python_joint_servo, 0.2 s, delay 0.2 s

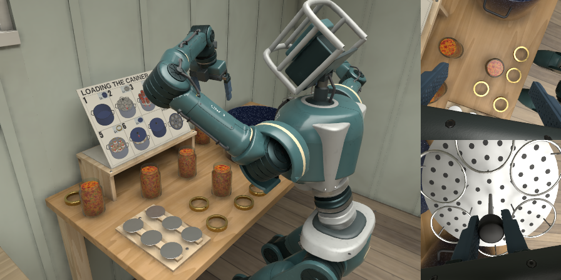R joints 105 83 -78 56 -104 113 -140, 333 -693 266, -1 0 -100, -94 -33 1, 29. L joints -43 146 80 102 136 -78 -14, 377 46 403, 6 -35 -93, -99 -16 -1, 110. Torso joints 311. Base. Camera -295 880 765, 56 -69 -45, -77 -64 1
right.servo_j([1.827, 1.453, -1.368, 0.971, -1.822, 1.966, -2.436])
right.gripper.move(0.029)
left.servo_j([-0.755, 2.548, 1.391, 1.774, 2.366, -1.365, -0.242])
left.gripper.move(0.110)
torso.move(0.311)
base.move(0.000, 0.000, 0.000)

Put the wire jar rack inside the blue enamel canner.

right.servo_j([2.209, 1.408, -1.722, 0.974, -1.776, 2.024, -2.389])
right.gripper.move(0.018)
left.servo_j([-0.752, 2.547, 1.393, 1.770, 2.370, -1.371, -0.243])
torso.move(0.309)
